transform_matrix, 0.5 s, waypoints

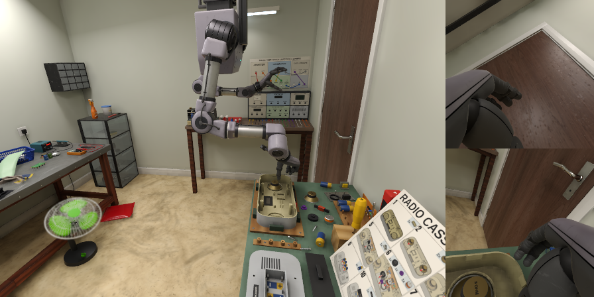R 316 -211 97, -8 16 -98, 66 75 7, 55, tips 15 12 125, 24 82 125, 5 82 126, -11 40 66, -27 38 59. L 311 270 487, 98 -14 -16, -17 -4 -98, 96, tips 15 12 123, 26 -105 124, 5 -106 125, -16 -106 122, -40 -102 103. Base. Camera 234 -1179 590, -20 91 -35, 98 19 -4
right matrix: -0.749 0.657 -0.083 0.316 0.641 0.751 0.158 -0.211 0.166 0.065 -0.984 0.097; gripper: 0.055; thumb: 0.015 0.012 0.125; index: 0.024 0.082 0.125; middle: 0.005 0.082 0.126; ring: -0.011 0.040 0.066; little: -0.027 0.038 0.059
left matrix: -0.130 -0.172 0.976 0.311 -0.989 -0.044 -0.140 0.270 0.067 -0.984 -0.164 0.487; gripper: 0.096; thumb: 0.015 0.012 0.123; index: 0.026 -0.105 0.124; middle: 0.005 -0.106 0.125; ring: -0.016 -0.106 0.122; little: -0.040 -0.102 0.103
base: 0.000 0.000 0.000

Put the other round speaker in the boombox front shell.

right matrix: -0.845 0.535 0.002 0.421 0.535 0.843 0.063 -0.258 0.032 0.054 -0.998 0.092; gripper: 0.056; ring: -0.012 0.041 0.065
left matrix: -0.130 -0.172 0.977 0.311 -0.989 -0.044 -0.139 0.270 0.067 -0.984 -0.164 0.487
